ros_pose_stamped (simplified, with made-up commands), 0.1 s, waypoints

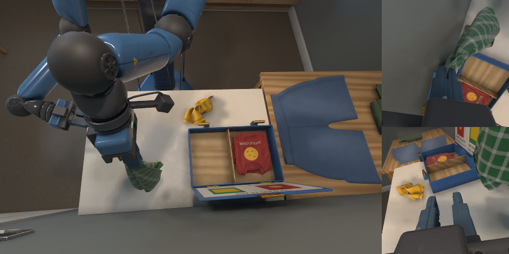R 498 -221 273, 20 95 -24, 98 -20 0, 22. L 687 -20 532, 41 11 -90, -91 -6 -42, 2. Base. Camera 751 64 947, -31 9 -95, 6 100 7
right_pose: {position: {x: 0.4982, y: -0.2212, z: 0.2732}, orientation: {x: -0.612, y: -0.497, z: -0.476, w: 0.390}}
right_gripper: {position: 0.0219}
left_pose: {position: {x: 0.6869, y: -0.0203, z: 0.5316}, orientation: {x: -0.719, y: 0.660, z: -0.119, w: 0.183}}
left_gripper: {position: 0.0019}
base: {forward: 0.0000, left: 0.0000, turn_left: 0.000}

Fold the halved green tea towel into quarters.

right_pose: {position: {x: 0.4981, y: -0.2211, z: 0.2732}, orientation: {x: -0.612, y: -0.496, z: -0.478, w: 0.388}}
left_pose: {position: {x: 0.6874, y: -0.0209, z: 0.5320}, orientation: {x: -0.749, y: 0.625, z: -0.129, w: 0.177}}
left_gripper: {position: 0.0000}
base: {forward: 0.0000, left: 0.0003, turn_left: 0.000}
